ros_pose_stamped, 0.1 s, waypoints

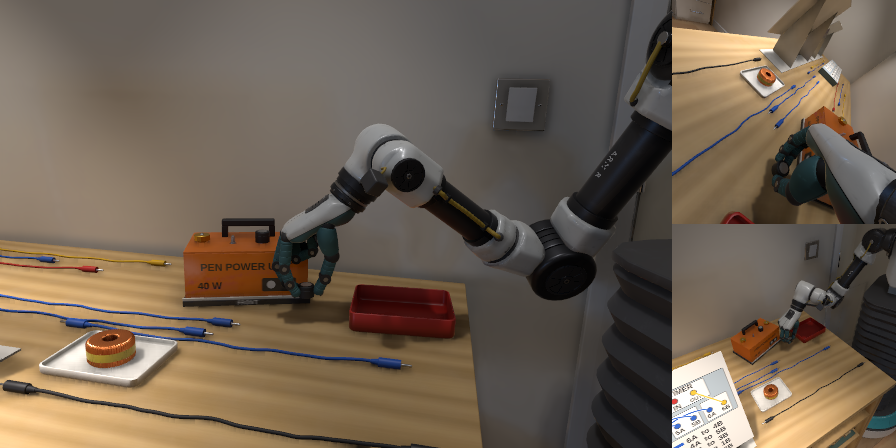R 473 -333 876, 0 0 -100, 99 -15 0, 17, tips 15 31 124, 23 63 125, 7 64 125, -10 43 56, -22 42 51. Base. Camera 539 359 1138, -15 -96 -23, -99 15 3
pose: {position: {x: 0.4731, y: -0.3332, z: 0.8763}, orientation: {x: -0.758, y: -0.652, z: 0.002, w: 0.000}}
gripper: {position: 0.0173}
thumb: {thumb_x: 0.0147, thumb_y: 0.0310, thumb_z: 0.1240}
index: {index_x: 0.0232, index_y: 0.0629, index_z: 0.1253}
middle: {middle_x: 0.0067, middle_y: 0.0638, middle_z: 0.1248}
ring: {ring_x: -0.0103, ring_y: 0.0430, ring_z: 0.0561}
little: {little_x: -0.0219, little_y: 0.0418, little_z: 0.0512}
base: {forward: 0.0000, left: 0.0000, turn_left: 0.000}

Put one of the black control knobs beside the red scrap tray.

pose: {position: {x: 0.4729, y: -0.3333, z: 0.8450}, orientation: {x: -0.760, y: -0.650, z: 0.000, w: -0.001}}
gripper: {position: 0.0016}
thumb: {thumb_x: 0.0157, thumb_y: 0.0402, thumb_z: 0.1217}
index: {index_x: 0.0223, index_y: 0.0578, index_z: 0.1239}
middle: {middle_x: 0.0066, middle_y: 0.0596, middle_z: 0.1235}
ring: {ring_x: -0.0106, ring_y: 0.0426, ring_z: 0.0555}
little: {little_x: -0.0213, little_y: 0.0409, little_z: 0.0520}
base: {forward: -0.0001, left: 0.0001, turn_left: 0.000}
